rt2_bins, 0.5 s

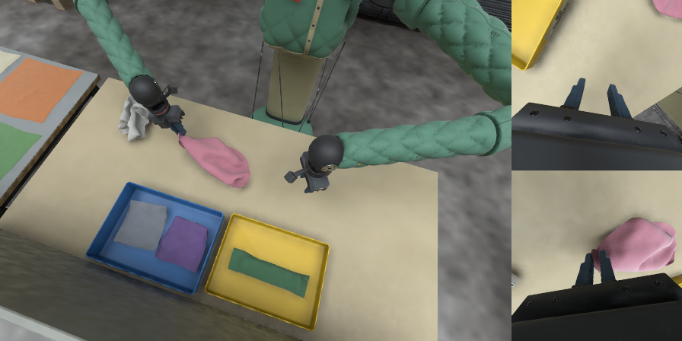R 603 -319 70, 0 30 -95, -16 94 29, 13. L 681 181 145, 0 0 -100, -87 -49 0, 42. Base. Camera 988 83 847, -39 -9 -92, -31 95 4

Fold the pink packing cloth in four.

0 128 110 120 130 129 128 240 128 128 128 128 128 128 158 128 128 128
